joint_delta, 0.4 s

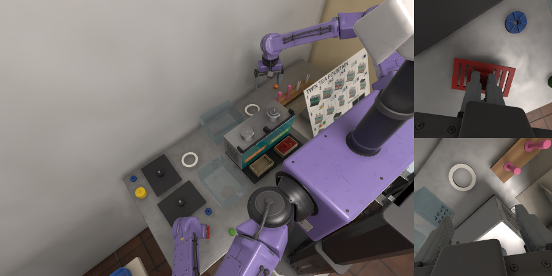R joints 111 43 58 93 -49 -87 102, 537 -225 223, -1 0 -100, -56 -83 1, 94. L joints 77 114 56 131 -103 -52 -2, 242 416 46, 12 -9 -99, -62 -78 0, 11. Torso joints 784. Base. Camera 5 389 1004, 50 -23 -83, -58 -80 -13

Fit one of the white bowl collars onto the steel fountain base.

R420385474341527591713501 L565381638507669304644497 B500500500
